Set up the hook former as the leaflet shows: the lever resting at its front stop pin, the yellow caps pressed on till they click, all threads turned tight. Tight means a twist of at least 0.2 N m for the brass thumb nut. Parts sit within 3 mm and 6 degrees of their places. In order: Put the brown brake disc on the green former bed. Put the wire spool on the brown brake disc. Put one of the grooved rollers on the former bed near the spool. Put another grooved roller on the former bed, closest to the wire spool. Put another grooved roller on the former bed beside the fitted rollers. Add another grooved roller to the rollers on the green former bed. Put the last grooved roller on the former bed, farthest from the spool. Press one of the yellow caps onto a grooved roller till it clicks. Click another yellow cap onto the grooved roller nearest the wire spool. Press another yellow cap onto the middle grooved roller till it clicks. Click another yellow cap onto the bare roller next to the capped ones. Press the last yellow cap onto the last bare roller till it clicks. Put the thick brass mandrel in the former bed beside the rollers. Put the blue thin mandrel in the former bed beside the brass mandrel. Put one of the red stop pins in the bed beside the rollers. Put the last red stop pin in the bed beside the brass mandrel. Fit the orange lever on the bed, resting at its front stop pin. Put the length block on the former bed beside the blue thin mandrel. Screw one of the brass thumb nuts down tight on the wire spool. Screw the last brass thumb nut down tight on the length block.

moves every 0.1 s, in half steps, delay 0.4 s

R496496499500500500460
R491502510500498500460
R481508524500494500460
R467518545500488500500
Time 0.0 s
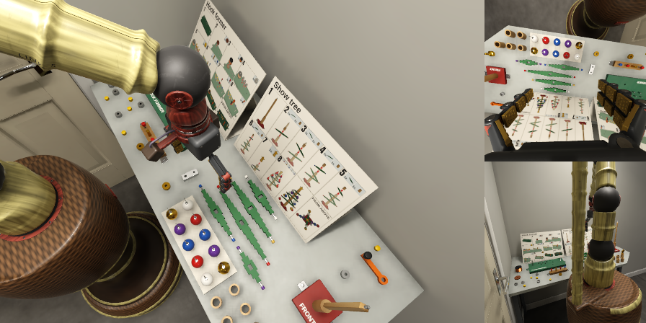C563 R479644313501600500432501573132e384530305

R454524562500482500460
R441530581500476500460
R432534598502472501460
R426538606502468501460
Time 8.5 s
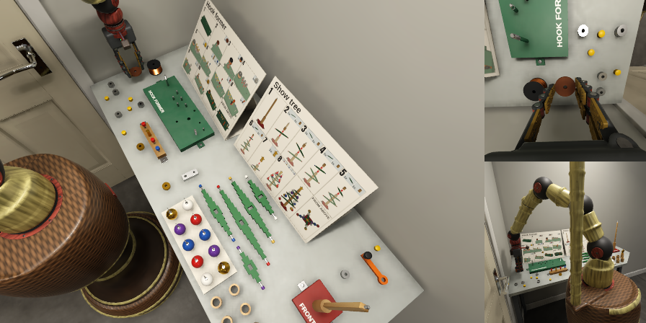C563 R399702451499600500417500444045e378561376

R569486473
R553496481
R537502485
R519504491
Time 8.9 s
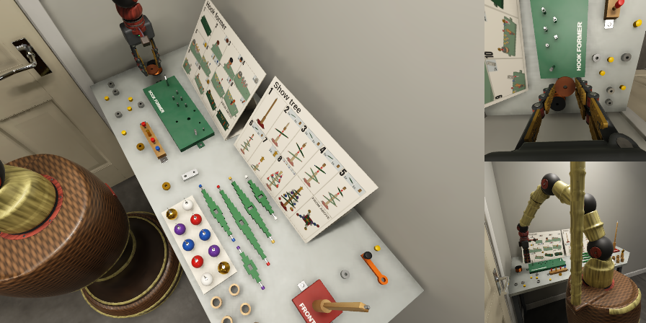C563 R418694444500600501417500445045e386557369

R505504495
hold
hold
hold
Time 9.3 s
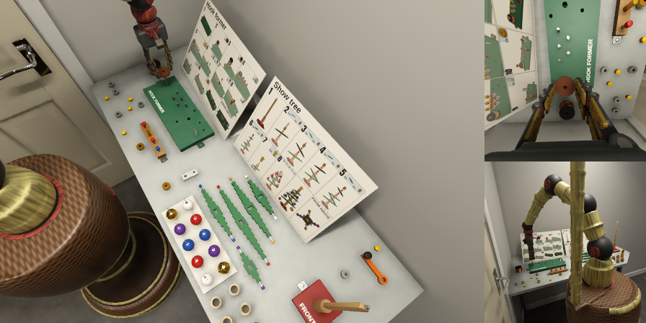C563 R427695441500600500417500445045e390558368

hold
hold
hold
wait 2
R498498499
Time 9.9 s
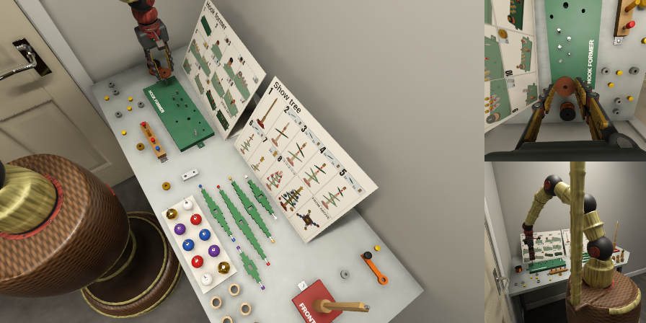C563 R427695441500600500417500445045e390558369

R498500501
R497500503
R498502501
R499504498
R499508496
R499508496
R499508498
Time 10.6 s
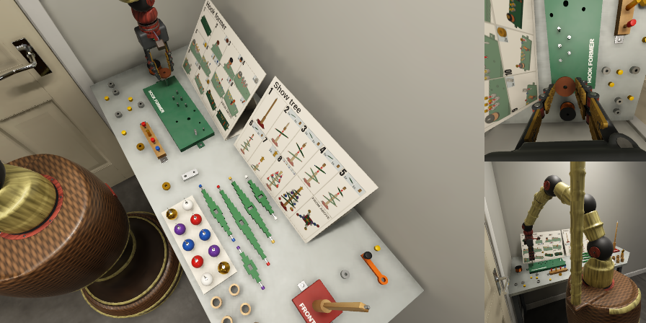C563 R426696442500600500417500445045e390559369

R501508498
R501508496
R501508496
R501508496
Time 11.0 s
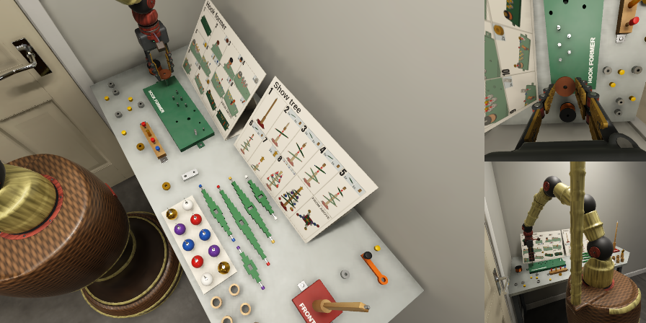C563 R426698442500600500417500445045e390560370

R501508498
R501508498
R501508496
R501508496
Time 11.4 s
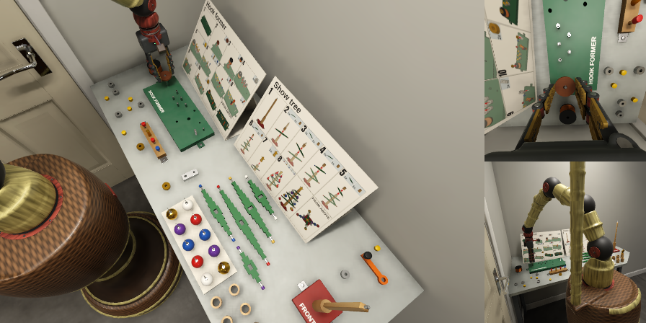C563 R426701442500600500417500445045e391562371

R501508496
R501508496
R501496498
R501492498
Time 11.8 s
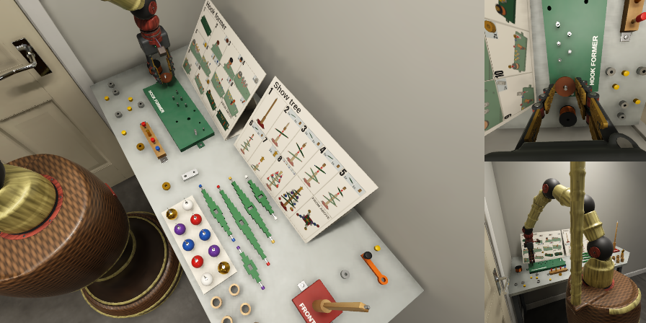C563 R426703442500600500417500445045e391563372

hold
hold
hold
hold
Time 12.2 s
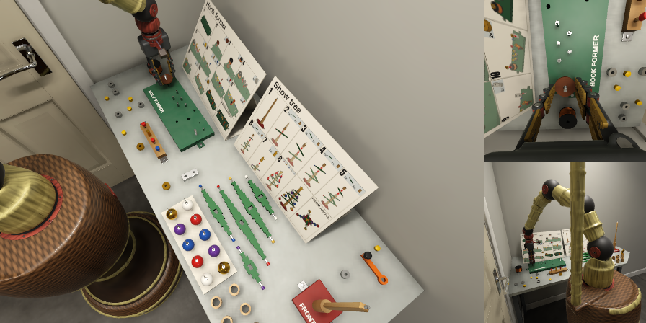C563 R426704442500600500417500445045e392563372

hold
R501494496
hold
R501496496
hold
R499498496
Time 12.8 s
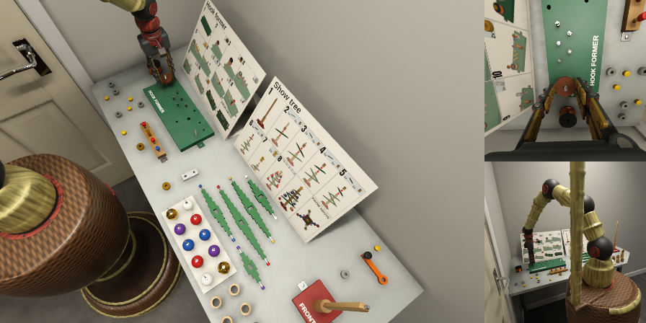C563 R426703442500600500417500445045e391563372

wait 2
R502498494
R503498497
hold
R502500499
R500500500
hold
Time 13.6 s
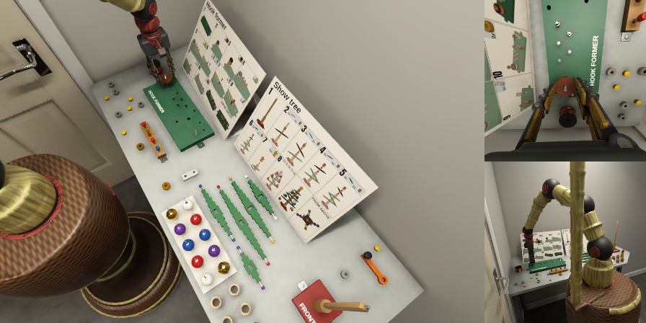C563 R426703442500600501417500445045e391563372

R499500498
R501500496
R501502496
R501506496
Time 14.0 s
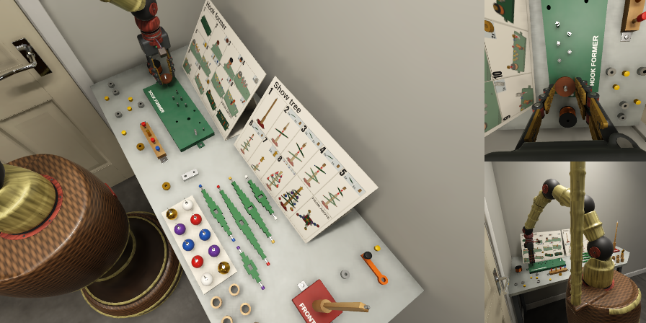C563 R426703442500600500417500445045e391563372

R501508496
R501508496
R501508496
R501508498
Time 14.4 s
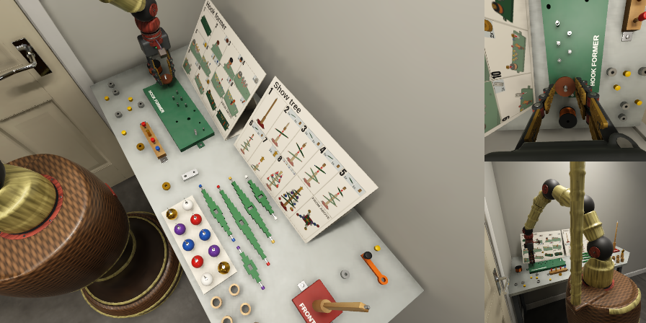C563 R426704442500600500417500445045e392564373

R501508498
R501508498
R501506496
R501508496
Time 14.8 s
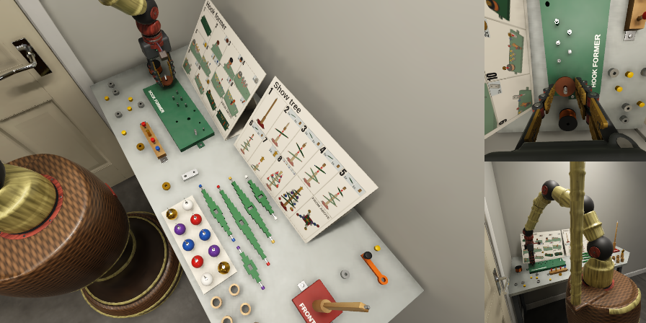C563 R426707442500600500417500445045e392565374

R501508496
R501508496
R501508496
R501508496
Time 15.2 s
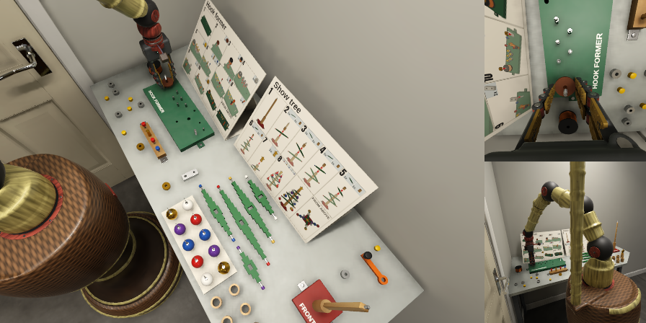C563 R426709442500600500417500445045e393566374

R501506496
R501502496
hold
hold
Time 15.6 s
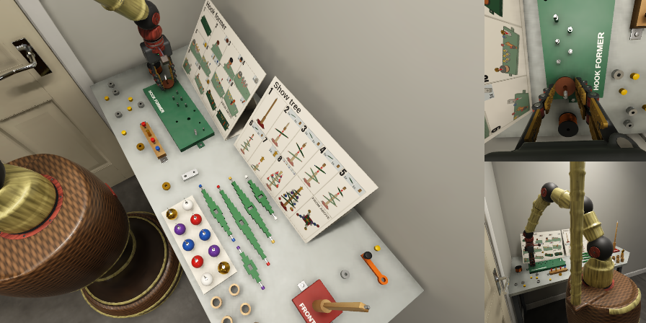C563 R426712442500600500417500445045e393568375

R501496498
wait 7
R499496498500500500510
hold
hold
hold
hold
hold
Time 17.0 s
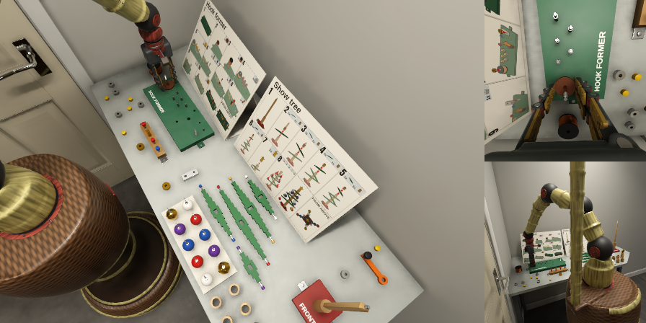C563 R426712442500600500417500445045e393568376

hold
hold
R501496496
R501490496
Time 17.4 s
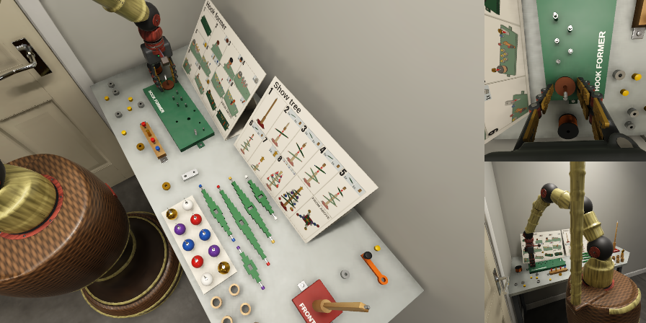C563 R426712442500600500417500445055e393568376

R501480498500500500519
R494472509
R484468521500502500500
R474468536
R466470551
R454474562
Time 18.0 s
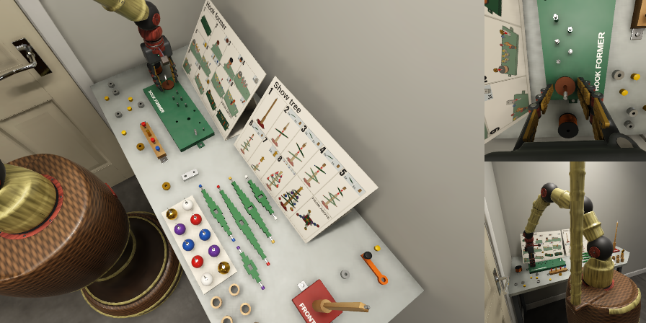C563 R426710442500600500417500445055e392566375

R450478571
R453482568502502501500
R460488555
R471490540
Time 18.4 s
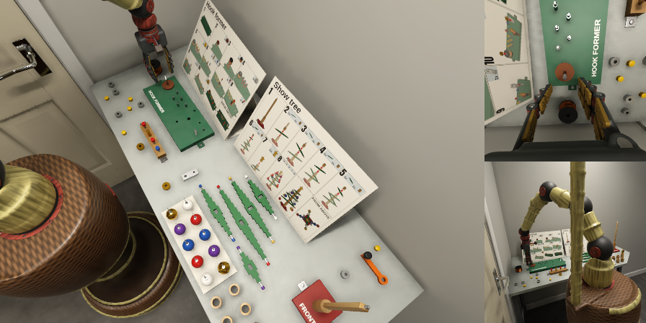C563 R420704451500600500416500446066e388567378

R479492525
R488494513
hold
hold
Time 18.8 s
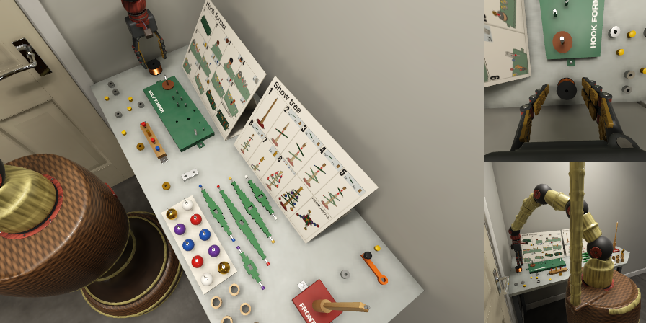C563 R411702465500600500416500446074e383570384

hold
R499510498
R499526498
R499542498
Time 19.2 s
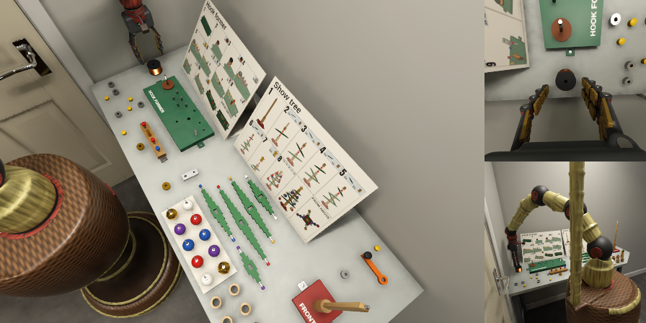C563 R409701468500600500416500446074e383571385

R499544498
R499538498
R497530495500500500460
R499516496500500500460
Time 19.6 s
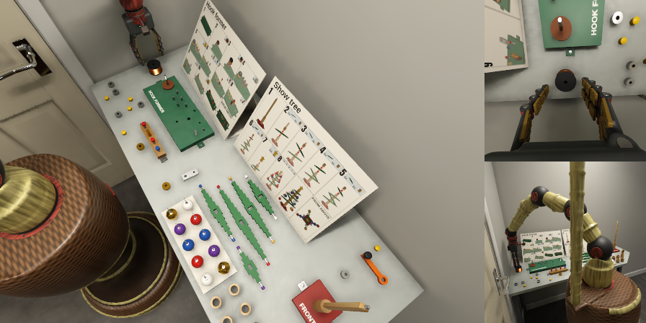C563 R408706468500600500416500446074e383574387

R499508496500500500460
R501502498
hold
R501496498502500501460
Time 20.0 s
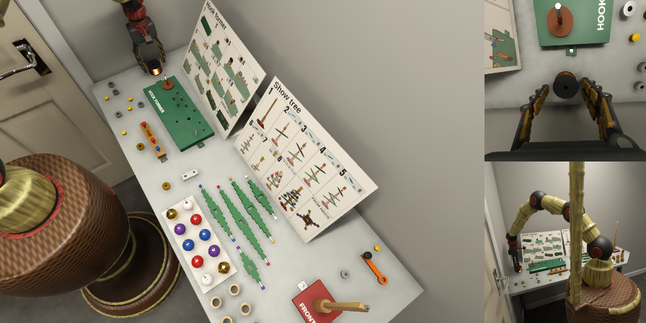C563 R408714468500600500416500446074e384578389

R501494498502500501460
R499496496500500500460
R499496496500500500490
R499496496500500500490
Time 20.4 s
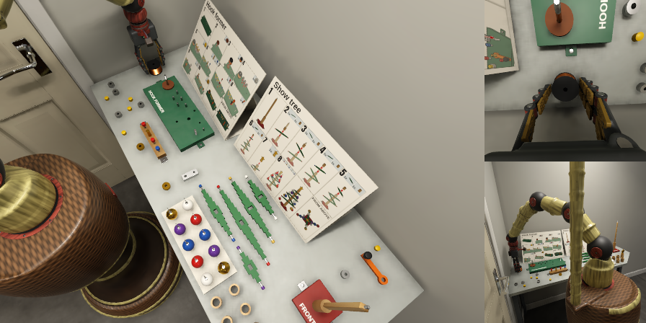C563 R408715468500600500416500446055e384579390

R501496498500500500490
hold
R501496498
hold
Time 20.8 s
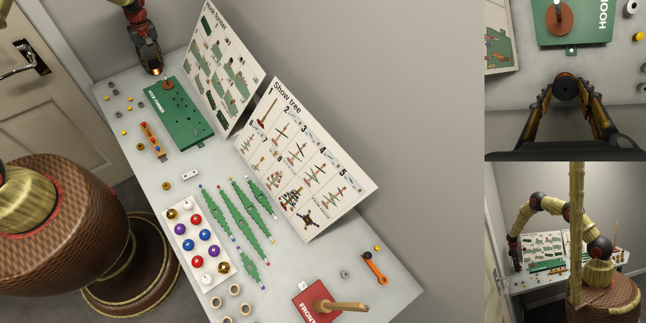C563 R408715468500600500416500446051e384579390

R499486498
R499472498
R505452491
R512436480
R523422467
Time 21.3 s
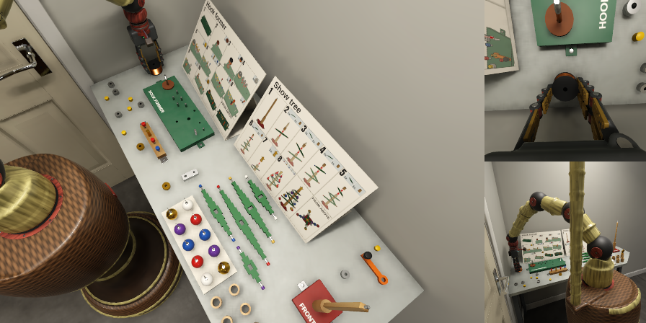C563 R408715468500600500416500446051e384579390

R532420453500498500500
R541428439
R551440425
R551456425
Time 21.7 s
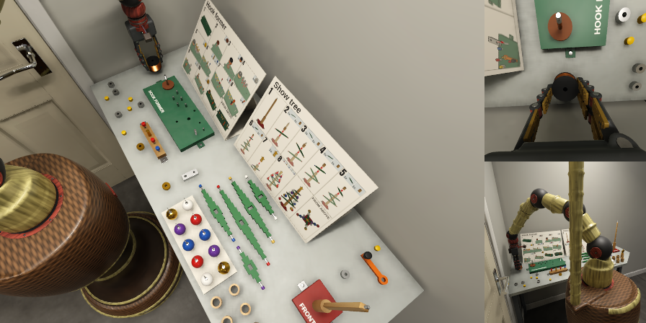C563 R410706466500600501416500446051e384570384

R546476432
R536496445
R526508459498498499500
R517510476
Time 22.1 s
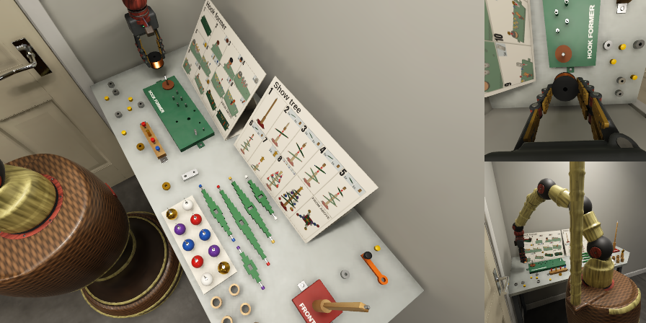C563 R419692452500600501416500446051e387559372

R508506488
R502502494
hold
hold
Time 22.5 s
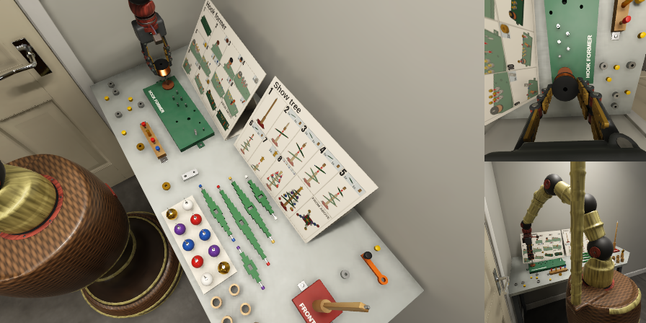C563 R426693442500600500417500445051e390558368

hold
hold
hold
hold
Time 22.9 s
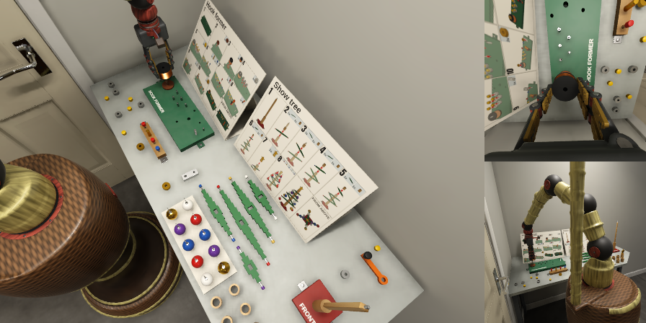C563 R427694442500600500417500445051e390558368

hold
R497498497
R496502499
R499504498
R501504498
R501506496
R499506496
R499510496
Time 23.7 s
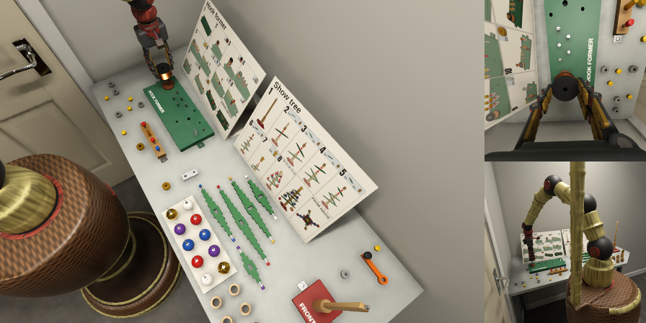C563 R426695442500600500417500445051e390559369

R501496498
hold
hold
hold
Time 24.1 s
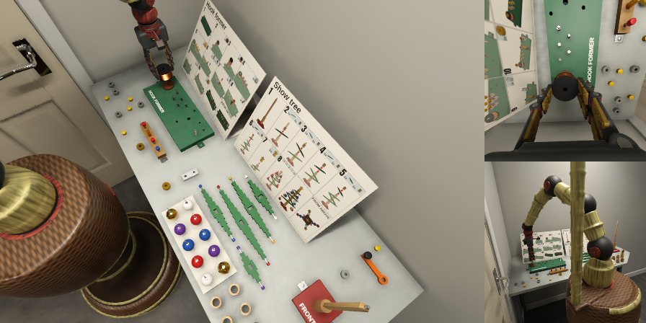C563 R426696442500600501417500445051e390559369

hold
hold
R499496496
R497496495
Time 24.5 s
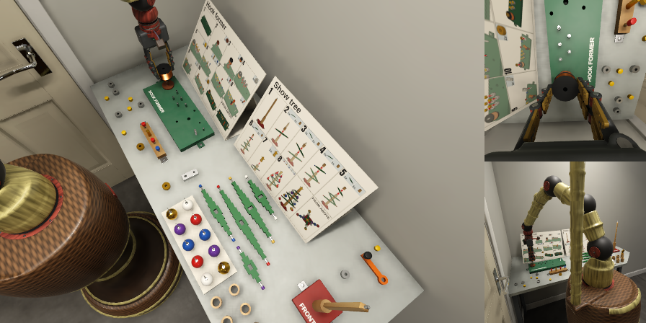C563 R426696442500600500417500445051e390559369

R495494496
R494496498
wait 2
R499496498
hold
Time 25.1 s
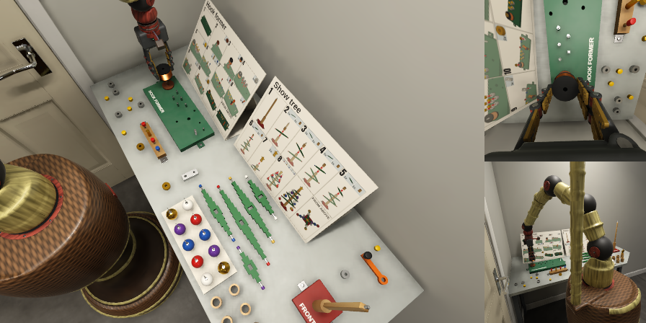C563 R426696442500600500417500445051e390559369

R499498496
R501498496
R503498497
hold
R502498499
R500498500
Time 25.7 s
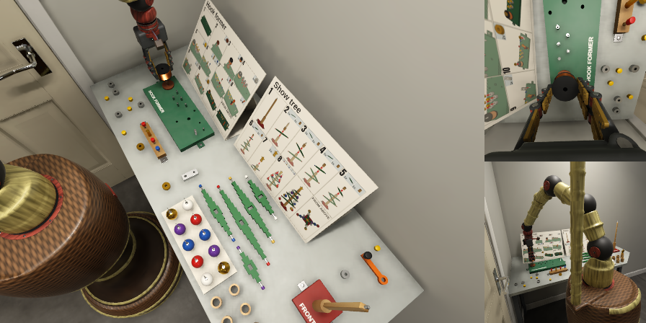C563 R425696442500600500417500445051e390559369

R498498499
R497500497
R499502496
R499506496
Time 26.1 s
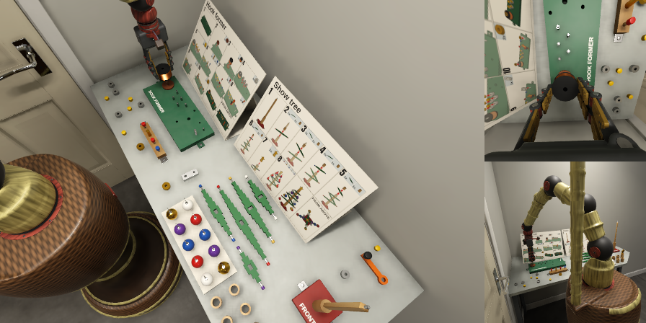C563 R426696442500600500417500445051e390559370

R499512496
R501492496
hold
R499480496
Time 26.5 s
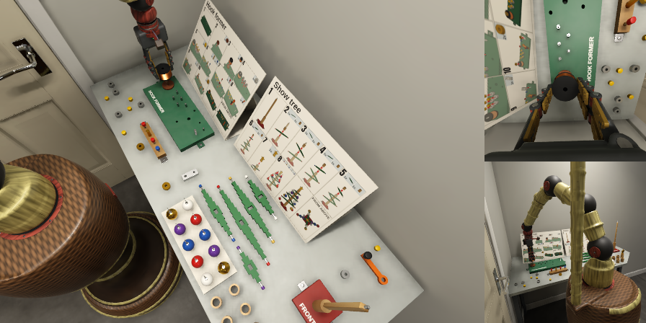C563 R426696442500600501417500445051e390559370

hold
hold
hold
hold
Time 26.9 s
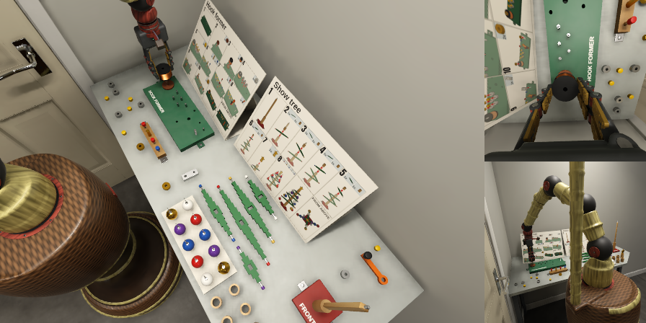C563 R426696442500600500417500445051e390559369

hold
hold
hold
hold
